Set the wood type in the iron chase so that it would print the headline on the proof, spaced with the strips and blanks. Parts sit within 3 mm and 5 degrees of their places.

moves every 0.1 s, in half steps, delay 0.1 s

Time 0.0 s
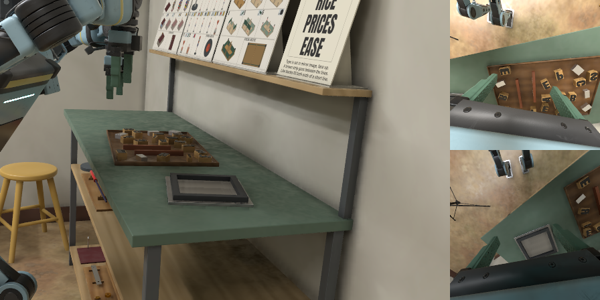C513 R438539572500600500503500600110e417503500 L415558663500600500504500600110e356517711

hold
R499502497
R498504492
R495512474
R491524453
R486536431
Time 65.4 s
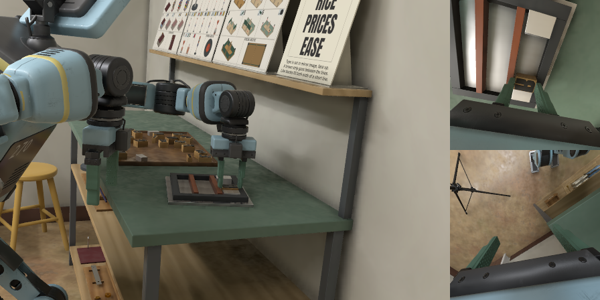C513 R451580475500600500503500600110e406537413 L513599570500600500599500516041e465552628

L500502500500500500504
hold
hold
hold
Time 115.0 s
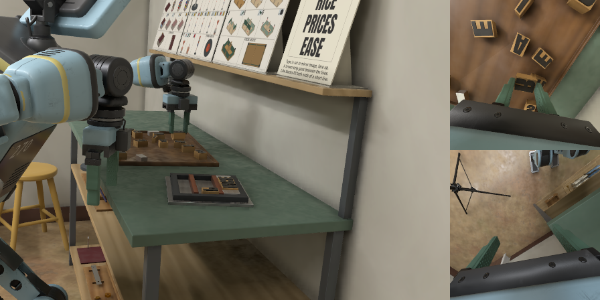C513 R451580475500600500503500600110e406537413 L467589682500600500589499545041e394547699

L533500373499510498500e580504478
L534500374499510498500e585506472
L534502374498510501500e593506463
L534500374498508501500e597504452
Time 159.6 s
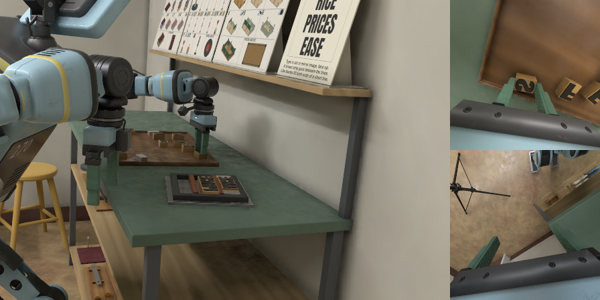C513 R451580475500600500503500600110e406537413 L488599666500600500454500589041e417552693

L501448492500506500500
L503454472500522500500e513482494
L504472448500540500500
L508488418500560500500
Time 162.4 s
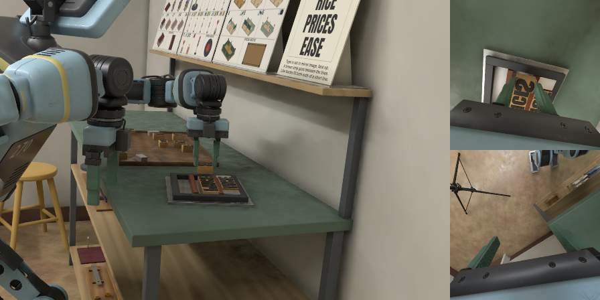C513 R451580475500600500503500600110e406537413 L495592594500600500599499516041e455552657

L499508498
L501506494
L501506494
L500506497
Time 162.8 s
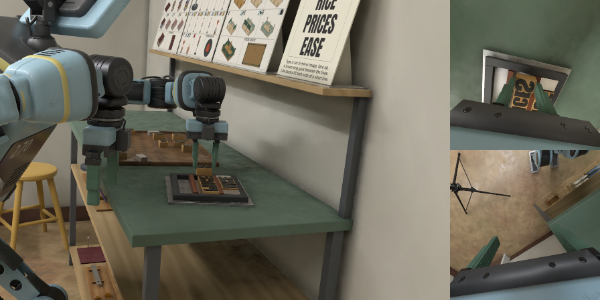C513 R451580475500600500503500600110e406537413 L495594593501600500599499515041e455553657

L500508500
L500508500
L500508500
L501510502
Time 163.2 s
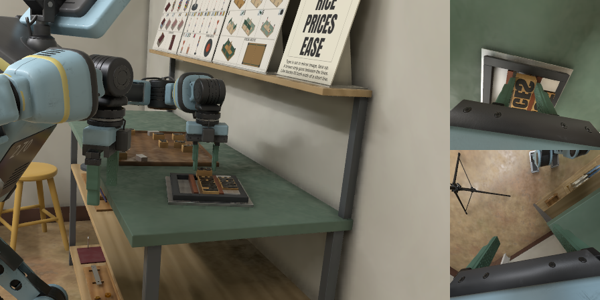C513 R451580475500600500503500600110e406537413 L495595593500600500599499515041e455554657

L503510500
L504510502
L503510500
L503510500
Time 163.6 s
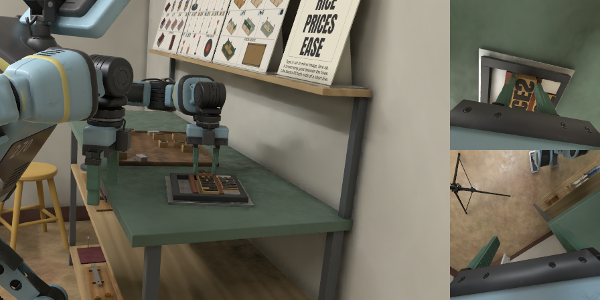C513 R451580475500600500503500600110e406537413 L495598593500600500599500515041e455555657

L502508499
L500506500
hold
hold
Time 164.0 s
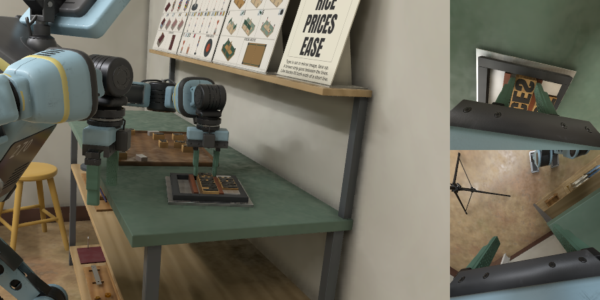C513 R451580475500600500503500600110e406537413 L495599593500600500599500515041e455555657

L500500500500500500510
L500500500500500500504
hold
hold
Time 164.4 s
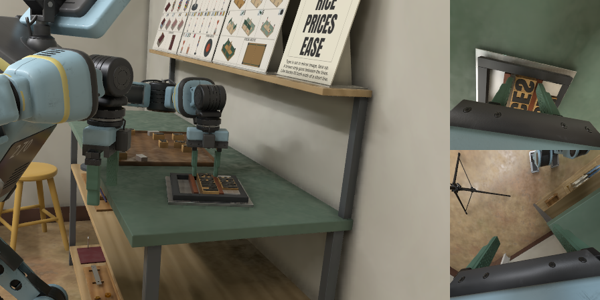C513 R451580475500600500503500600110e406537413 L495599593500600500599500515045e455556657

hold
hold
L500490500
L500478503500498500489
L494466518500494500500
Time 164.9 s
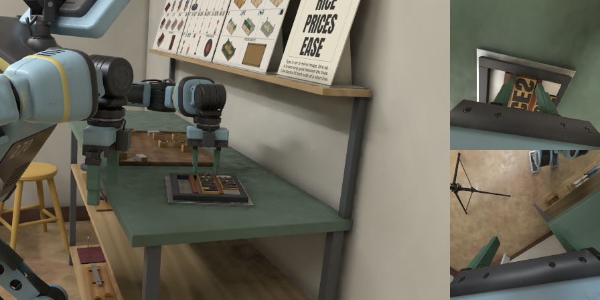C513 R451580475500600500503500600110e406537413 L495598593500600500599500516045e455555657

L486460537500488500500
L475470567500476500500
L463486594500464500500e445490578
L457498615500458500500e427492590
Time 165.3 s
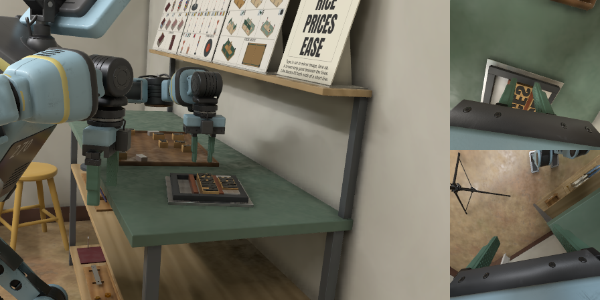C513 R451580475500600500503500600110e406537413 L491591604501600500596499529034e451552664

L453500620500456500500e414494591
L452500622498454501500
L452498622500454503500
L453500623501454502500
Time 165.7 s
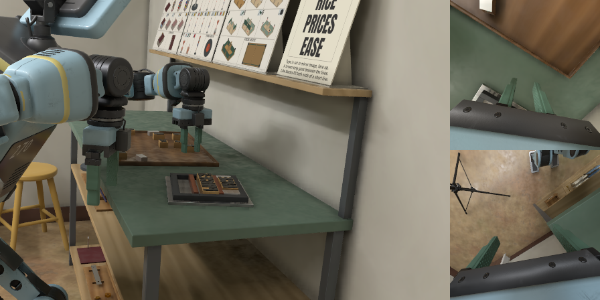C513 R451580475500600500503500600110e406538413 L481591630501600499580500559034e432551683

L453500623500454500500
L453500623500456500500
L453500623501456502500
L453500623501454502500
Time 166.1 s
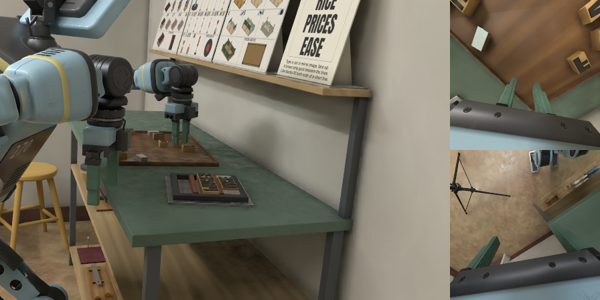C513 R451580475500600500503500600110e406538413 L470591657501600500556500583034e409550696

L455500622501454502500
L452500622500454500500
L453500623500454500500
L453500623501454502500e430494503
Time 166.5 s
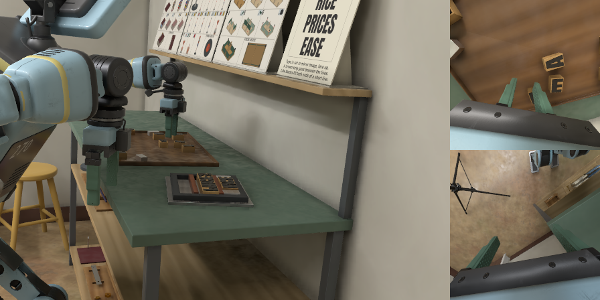C513 R451580475500600500503500600110e406538413 L459591684501600500523500597034e387546700

L455500622501456502500
L453500620502456499500
L452500622502454499500
L453500623500454500500
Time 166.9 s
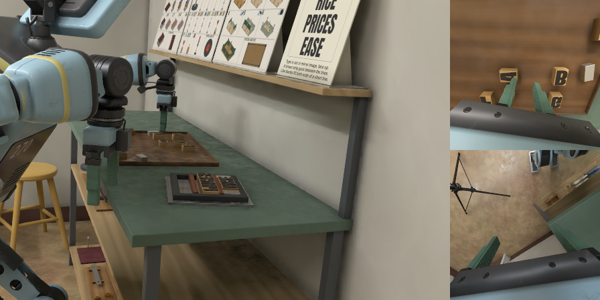C513 R451580475500600500503500600110e406537413 L449591710500600500489500599034e374544700

L455504622501456502500e492502499
L457510612501458502500e500504500
L463516600503462500500e506502501
L473518571503474500500e510504502
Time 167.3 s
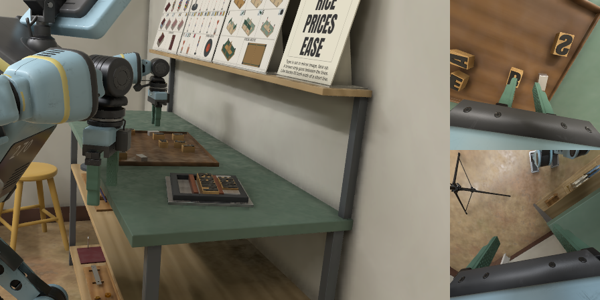C513 R451580475500600500503500600110e406538413 L438592736500600499457501590034e371544699

L484516541500486500500
L497510518502494499500
L501506504
L502502499
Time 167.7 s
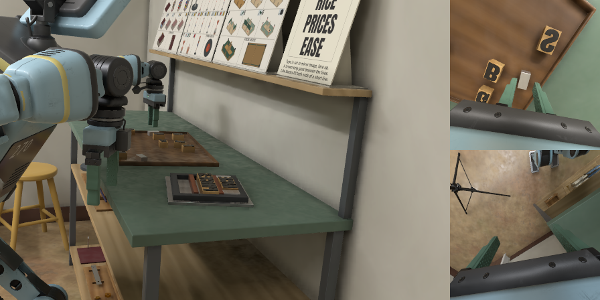C513 R451580475500600500503500600110e406537413 L435595744501600500448500586034e373544700

hold
hold
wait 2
L501504502
L504510502
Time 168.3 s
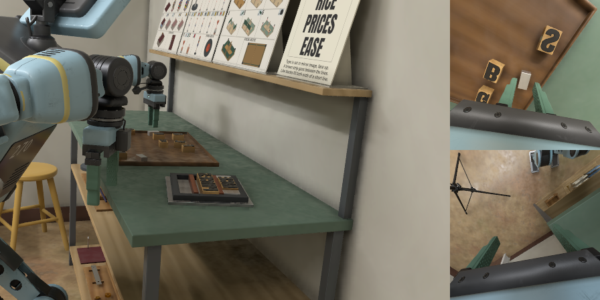C513 R451580475500600500503500600110e406537413 L435596744501600500449500586034e373544700

L504520502498502501500
L501526502
L500522500500500500500
L500514500
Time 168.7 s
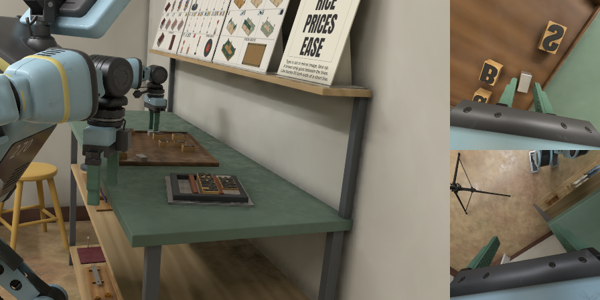C513 R451580475500600500503500600110e406537413 L436600744500600500449500586034e374545700

hold
hold
L500500500
hold
L500500500500500500466
